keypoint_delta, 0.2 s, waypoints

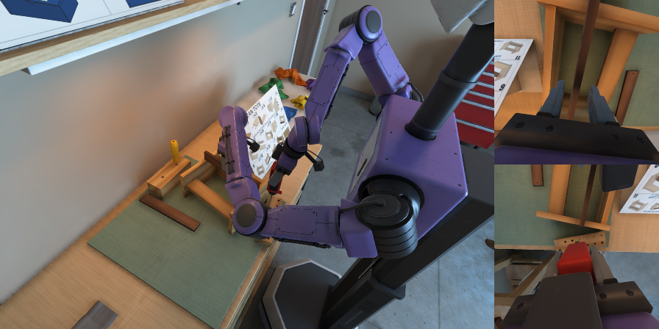R 145 607 574, -25 97 8, 29 0 96, 46. L -2 682 688, 0 100 0, -62 0 -78, 42. Base. Camera 874, 6 70 71, 100 -9 0

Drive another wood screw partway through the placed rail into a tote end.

R500500500503500509497500490 L501537500499499501499499501 B500500500
